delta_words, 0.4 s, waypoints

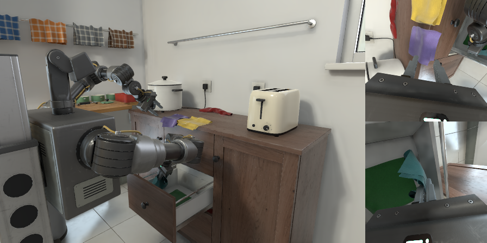R -142 601 1157, -33 88 34, -61 -47 64, 3. L -137 212 1189, 55 65 53, -46 76 -45, 40. Base. Camera 1080, 0 23 97, 100 1 0

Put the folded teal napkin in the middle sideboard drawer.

R down 24 away 1 tipaway 1 close 3 L right 0
